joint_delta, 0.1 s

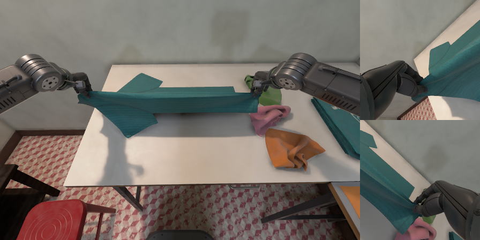R joints 80 61 -86 104 52 -58 52, 589 -276 994, 8 -1 -100, 100 1 8, 0, tips 14 31 105, 19 44 106, 2 41 106, -11 38 102, -23 40 92. L joints 73 68 -77 102 56 -56 43, 580 336 995, 7 0 -100, -100 -2 -7, 0, tips 14 -30 105, 19 -43 106, 5 -42 106, -11 -40 102, -23 -40 92. Torso joints 748. Base. Head 0 52. Camera 129 0 1412, 62 0 -79, 0 -100 0

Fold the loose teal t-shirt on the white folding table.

R526479517465516494474500t504533482i496480490m503491495r500500500l500500500 L546478494464517496479499t503465481i497520490m499510495r500501500l500500500 B500500500 E500500
